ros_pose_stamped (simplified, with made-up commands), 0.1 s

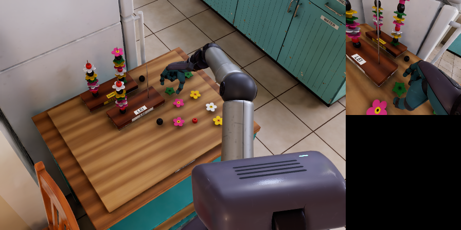R 666 -217 49, -10 37 -93, 94 34 3, 40, tips 15 9 124, 15 84 125, 6 44 74, -10 40 66, -21 39 59. Base. Camera -91 335 1141, 47 -35 -81, -58 -82 2
pose: {position: {x: 0.6664, y: -0.2167, z: 0.0487}, orientation: {x: -0.561, y: -0.805, z: -0.124, w: 0.148}}
gripper: {position: 0.0396}
thumb: {thumb_x: 0.0147, thumb_y: 0.0092, thumb_z: 0.1239}
index: {index_x: 0.0148, index_y: 0.0839, index_z: 0.1252}
middle: {middle_x: 0.0061, middle_y: 0.0437, middle_z: 0.0741}
ring: {ring_x: -0.0099, ring_y: 0.0404, ring_z: 0.0660}
little: {little_x: -0.0211, little_y: 0.0394, little_z: 0.0592}
base: {forward: 0.0000, left: 0.0000, turn_left: 0.000}

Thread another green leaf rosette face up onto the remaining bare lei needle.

pose: {position: {x: 0.6666, y: -0.2154, z: 0.0403}, orientation: {x: -0.561, y: -0.805, z: -0.124, w: 0.148}}
gripper: {position: 0.0325}
thumb: {thumb_x: 0.0147, thumb_y: 0.0142, thumb_z: 0.1239}
index: {index_x: 0.0148, index_y: 0.0789, index_z: 0.1252}
middle: {middle_x: 0.0060, middle_y: 0.0438, middle_z: 0.0746}
ring: {ring_x: -0.0099, ring_y: 0.0402, ring_z: 0.0658}
little: {little_x: -0.0209, little_y: 0.0394, little_z: 0.0593}
